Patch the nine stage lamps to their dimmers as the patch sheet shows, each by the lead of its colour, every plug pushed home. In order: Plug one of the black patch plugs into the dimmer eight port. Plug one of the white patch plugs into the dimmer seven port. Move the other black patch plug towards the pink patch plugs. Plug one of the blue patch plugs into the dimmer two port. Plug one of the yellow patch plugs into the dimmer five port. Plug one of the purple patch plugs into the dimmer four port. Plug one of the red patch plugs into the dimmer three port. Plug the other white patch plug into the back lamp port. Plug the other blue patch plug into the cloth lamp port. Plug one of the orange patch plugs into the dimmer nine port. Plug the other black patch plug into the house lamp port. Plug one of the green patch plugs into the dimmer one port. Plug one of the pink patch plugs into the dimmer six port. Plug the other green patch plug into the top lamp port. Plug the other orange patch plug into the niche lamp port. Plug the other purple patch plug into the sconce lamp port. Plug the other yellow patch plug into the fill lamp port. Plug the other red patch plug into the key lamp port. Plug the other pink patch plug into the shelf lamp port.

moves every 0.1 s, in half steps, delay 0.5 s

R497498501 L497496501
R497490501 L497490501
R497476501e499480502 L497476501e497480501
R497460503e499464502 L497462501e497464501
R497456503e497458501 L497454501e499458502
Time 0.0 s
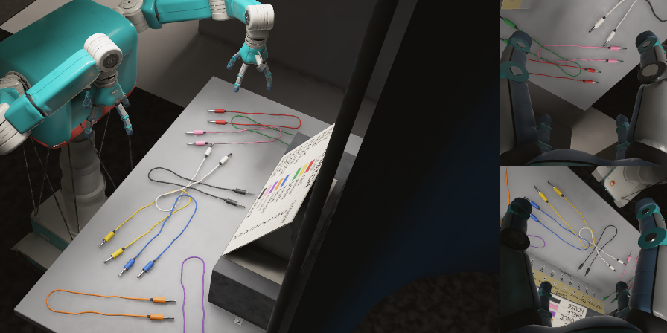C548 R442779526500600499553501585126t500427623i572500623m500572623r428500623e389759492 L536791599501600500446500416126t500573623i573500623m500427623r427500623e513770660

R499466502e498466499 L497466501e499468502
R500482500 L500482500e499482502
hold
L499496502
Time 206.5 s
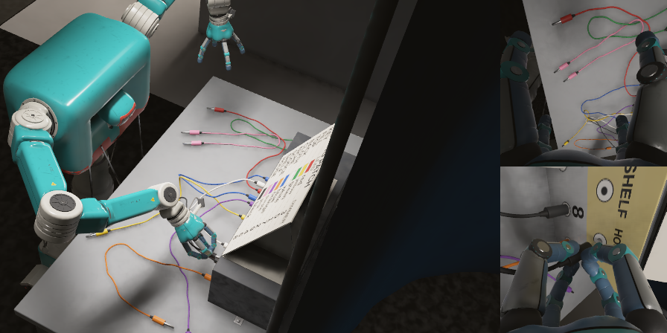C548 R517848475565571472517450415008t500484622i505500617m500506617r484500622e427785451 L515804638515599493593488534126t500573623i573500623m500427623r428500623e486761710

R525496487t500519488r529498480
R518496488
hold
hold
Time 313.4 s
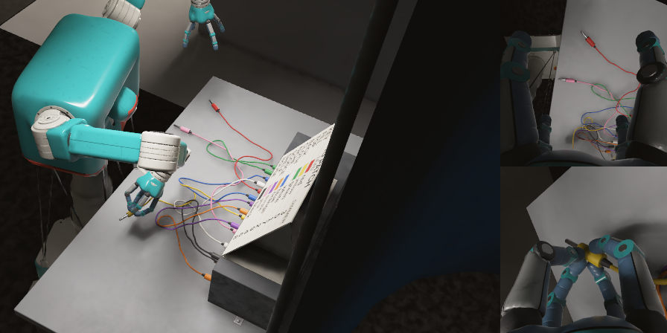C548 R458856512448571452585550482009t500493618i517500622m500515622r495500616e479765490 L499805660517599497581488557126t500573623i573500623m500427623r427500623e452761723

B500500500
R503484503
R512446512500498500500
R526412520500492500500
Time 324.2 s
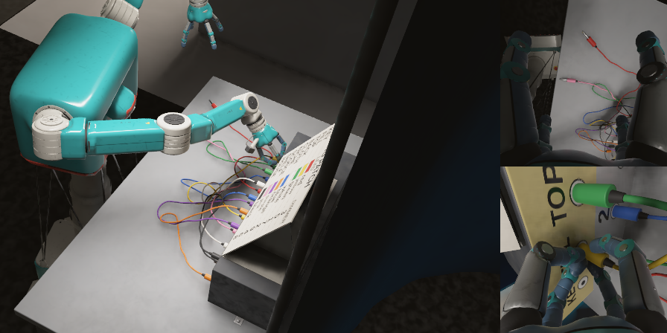C548 R568848568562572469486549586008t500493617i518500622m500514621r497500615e485795535 L498805660517598496581488557126t500573623i573500623m500427623r427500623e452762723

hold
hold
hold
hold
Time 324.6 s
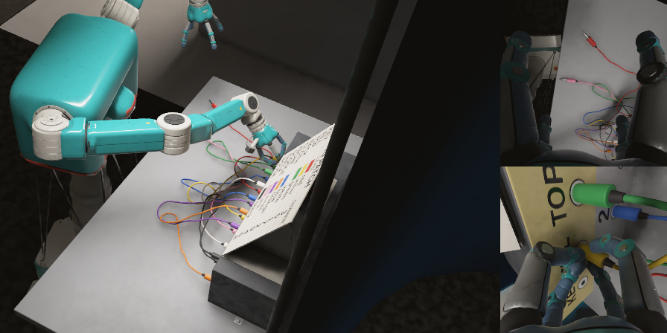C548 R568848568562572469486549586008t500493617i518500622m500514621r497500615e485795535 L498805660517598496581488557126t500573623i573500623m500427623r427500623e452762723

hold
hold
hold
hold
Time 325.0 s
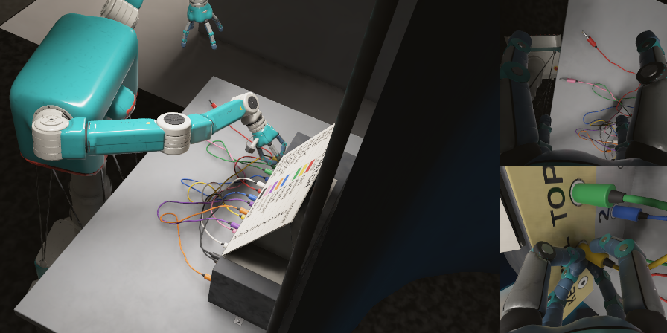C548 R568848568562572469486549586008t500493617i518500622m500514621r497500615e485795535 L498805660517598496581488557126t500573623i573500623m500427623r427500623e452762723

hold
hold
hold
hold
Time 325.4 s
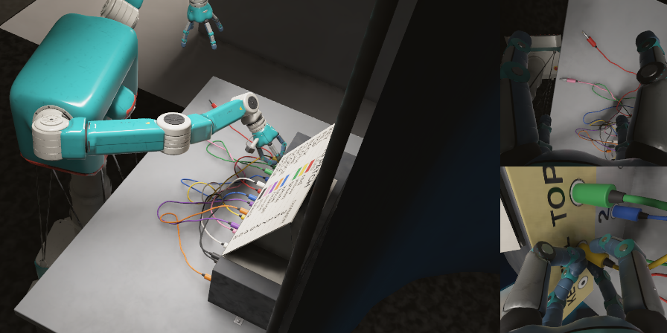C548 R568848568562572469486549586008t500493617i518500622m500514621r497500615e485795535 L498805660517598496581488557126t500573623i573500623m500427623r427500623e452762723

hold
hold
hold
hold
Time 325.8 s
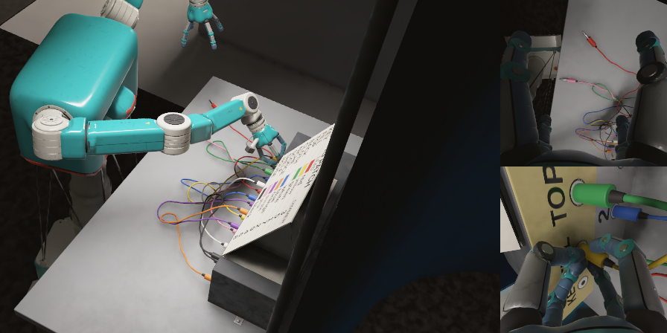C548 R568848568562572469486549586008t500493617i518500622m500514621r497500615e485795535 L498805660517598496581488557126t500573623i573500623m500427623r427500623e452762723

hold
hold
hold
hold
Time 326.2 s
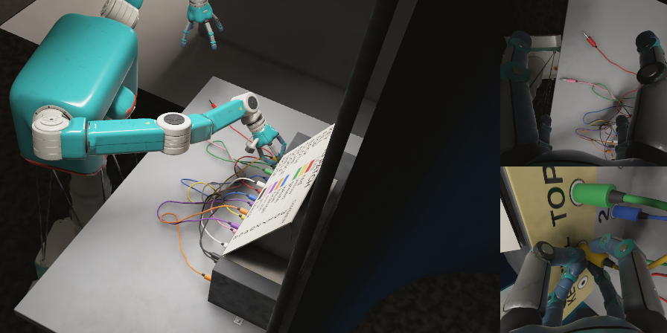C548 R568848568562572469486549586008t500493617i518500622m500514621r497500615e485795535 L498805660517598496581488557126t500573623i573500623m500427623r427500623e452762723

hold
hold
hold
hold
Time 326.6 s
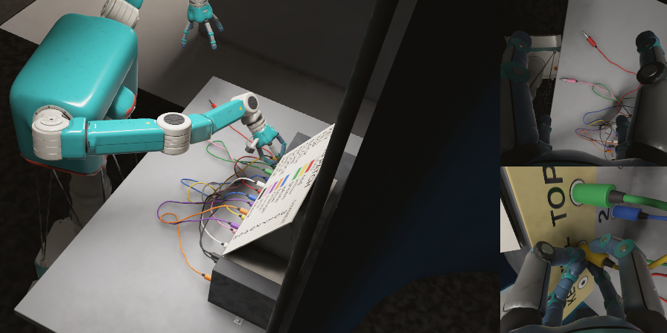C548 R568848568562572469486549586008t500493617i518500622m500514621r497500615e485795535 L498805660517598496581488557126t500573623i573500623m500427623r427500623e452762723

R506496492t500508494m500475483r511500492 L509506493503486503500t500494500i494500500m500506500r506500500
R498496495t500500499i481500489m500485491r502500499 L517514486505472509500t500488500i488500500m500512500r512500500
R494492499t500488504i498500498m500502499r487500505 L521520481507460509500t500489500r511500500
R488484503t500481506i508500501m500512503r478500508 L520522480509452510500t500491499i490500499m500510499r510500499
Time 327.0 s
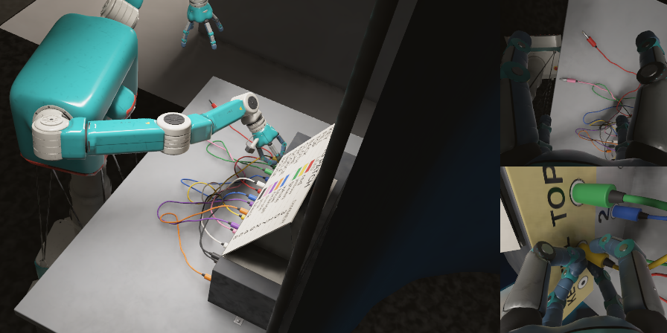C548 R568848568562572469486549586008t500493617i518500622m500514621r497500615e485795535 L498805660517598496581488557126t500573623i573500623m500427623r427500623e452762723

R474468510i510500501m500512502r479500507 L520524480511448509500t500494499i490500499m500510499r510500499
R459456515t500489503i510500501m500511502 L520526480512446507500t500494500i489500500m500511500r511500500e554452447
R443452501t500496500i505500500m500505500 L522528479513446506500t500495500i488500500m500512500r512500500e555460443
R427454483t500499500i501500500m500501500 L522528479515446506500t500494500i488500500m500512500r512500500e561478446
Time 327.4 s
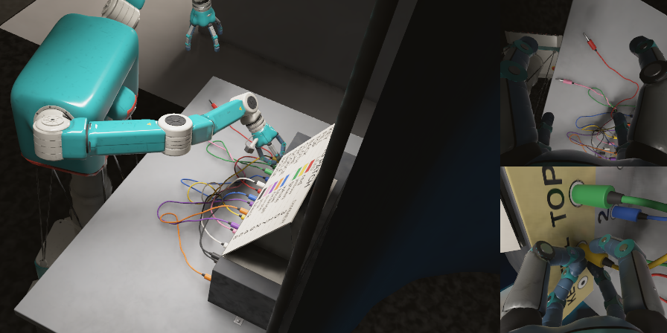C548 R567847568563571468487550586017t500487620i519500622m500517621r491500618e485794533 L502808657511599504567490574110t500561624i561500624m500439624r439500624e457756719

R418456462500500504500i499500500 L523530477515446505500t500493500i488500500m500512500r512500500
R418458447502498510500 L523530477517448501500t500492500i488500500m500512500r512500500
R418460438503496512500 L522532479520448500500t500491500i488500500m500512500r512500500
R418464432503496514500e485460409 L522532479520448500500t500491500i488500500m500512500r512500500
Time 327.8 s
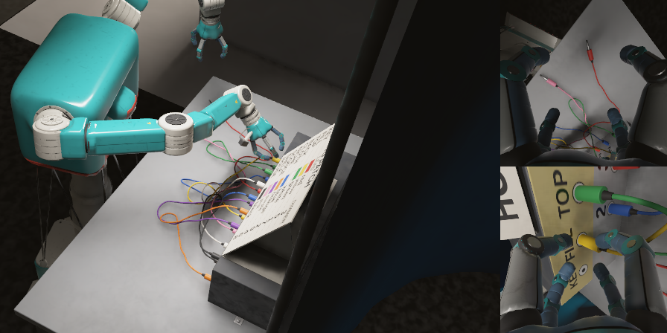C548 R559840570563571468487550586041t500473623i528500623m500528623r475500623e487788527 L506814654503599514538486591092t500555623i550500623m500450623r450500623e469746708

R421466431503496514500e479462412 L522534479520448498500t500488500i495500500m500505500r505500500
R421466431503496514500e474472410 L522536479524450495500t500488500i495500500m500505500r505500500e555518439
R422466429503494514500 L522536479525450493500t500488500i496500500m500504500r504500500
R424468428503494514500 L521536481525450493500t500498499i493500498m500507498r507500498
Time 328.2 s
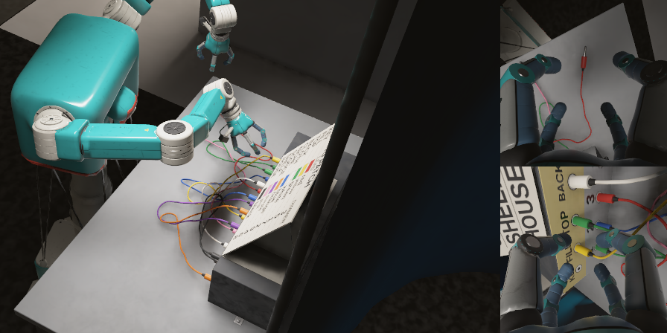C548 R540831558560575471482547586041t500473623i527500623m500527623r474500623e486780508 L511822649491596527496472596066t500544623i535500623m500465623r466500623e482743694

R425468426503494514500 L521536481527452492500t500491497i482500494m500518494r518500494
R423468425503494514500 L519540482528454490500t500497499i497500499m500503499r503500499
R424470424503494514500 L519540482529454489500t500490498i491500497m500509497r509500497e540544443
R425470426504496517500 L520542485532454488500t500501502i508500503m500492503r491500503e538552447
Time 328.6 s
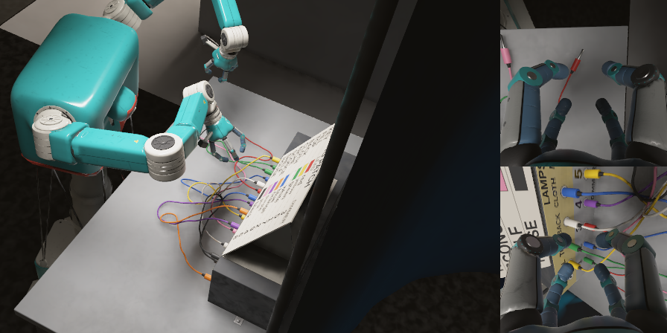C548 R525825545554580475476544587041t500473623i527500623m500527623r474500623e480773489 L516830645482591537464459584047t500531623i529500623m500471623r471500623e493746680

R425470426504494517500 L517544486532456486500e533548440
R426470424504494515500 L514546487533458484500m500492503e528552445
R427470422504494515500 L511546490533462484500i504500501e527564457
R428470425504494515500 L509548495531466485500e522562459
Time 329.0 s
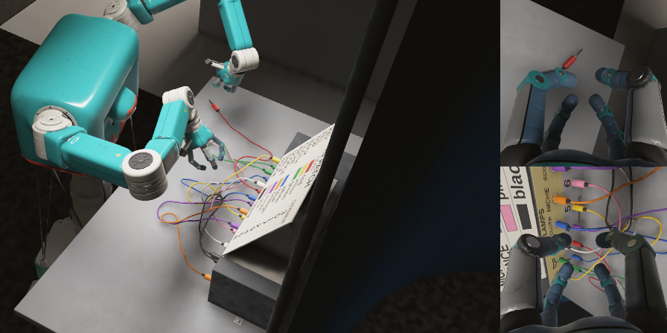C548 R508819530547586479468539586041t500473623i527500623m500527623r474500623e469769470 L520839641473584547435448556031t500525621i519500620m500481621r481500621e502753666

R428470425504492515500 L504548502520478489500e514548473
R427470422506492516500 L498542506509490495500e508534486
R427470422506492516500 L498524506
R431472429507490518500
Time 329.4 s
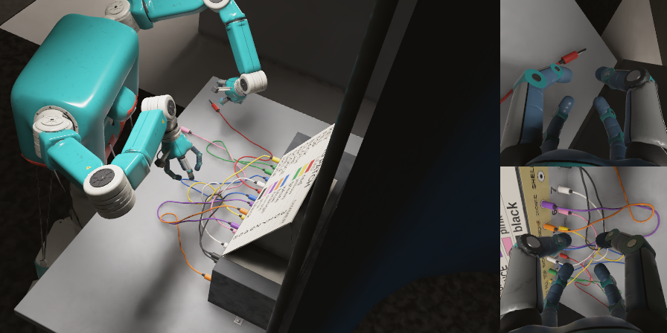C548 R492813513538591484460532586041t500473623i527500623m500527623r474500623e449765454 L524849638465574557417447518039t500527623i526500623m500474623r474500623e509766655

R443476436507490518500
R457480449508490517500 L498496499500500500500
R475488472504494511500
R491494492502498505500
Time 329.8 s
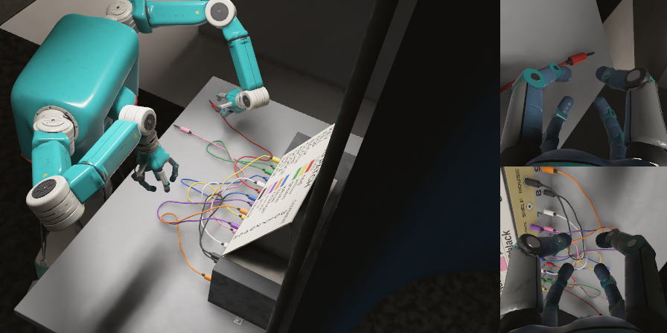C548 R474807495527596491451522584041t500473623i527500623m500527623r474500623e421764443 L524858639462570560414450504040t500527623i526500623m500474623r473500623e511774650

hold
hold
Rt500496500i504500500m500504500r495500500 L480510531e501508538
Rt500487500i512500500m500512500r487500500 L464526558e500510561
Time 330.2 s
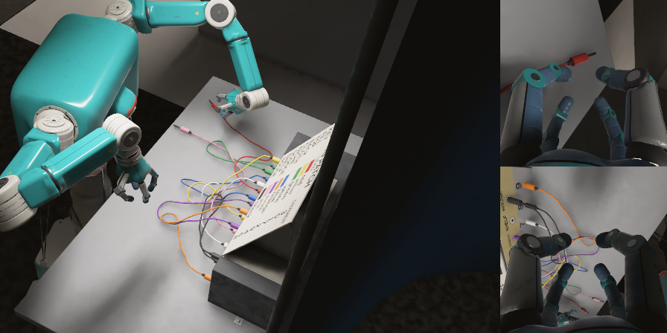C548 R466804487518598497444512582041t500473623i527500623m500527623r474500623e403764443 L524858639462570560414450504040t500527623i526500623m500474623r473500623e511774650

Rt500480500i520500500m500520500r479500500 L462544562e499520558
Rt500475500i526500500m500525500r475500500 L469554547e501540548
Rt500475500i528500500m500528500r472500500 L479550528e503542529
Rt500473499i528500499m500528499r472500499 L488540517
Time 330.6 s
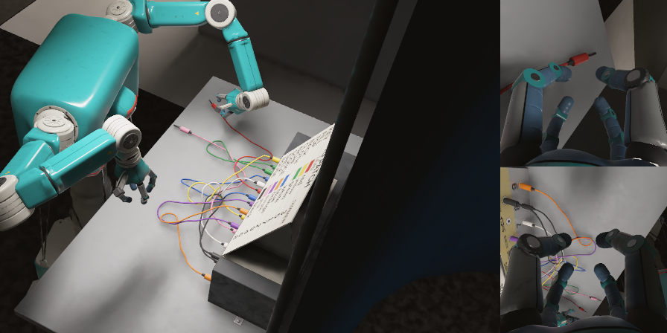C548 R467805487517599498444512582042t500472623i527500623m500528623r473500623e403764443 L523859641462570560414450504040t500527623i526500623m500474623r473500623e511774653

Rt500483500 L495520507
L497504501
Rt500497500 Lm500498500
Li502500501m500497501
